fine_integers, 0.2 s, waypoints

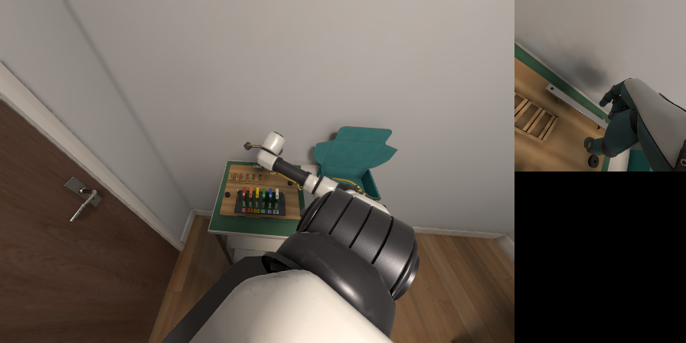R 393 -546 145, -7 -6 -100, 63 -78 0, 38, tips 15 10 124, 15 83 125, 6 43 74, -10 40 66, -21 39 60. Base. Head -47 49. Camera 43 -63 753, 44 -48 -76, -74 -68 0
39301,-54608,14513,29293,10300,-1391,3802,1486,1006,12412,1457,8299,12499,633,4316,7447,-983,4000,6589,-2127,3939,5968,0,0,0,-8274,8616

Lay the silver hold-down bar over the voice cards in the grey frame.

40528,-58212,13111,29129,10242,-1941,3842,1495,984,12413,1460,8290,12501,636,4319,7372,-985,4003,6605,-2094,3936,5900,-1,0,1,-8267,8614
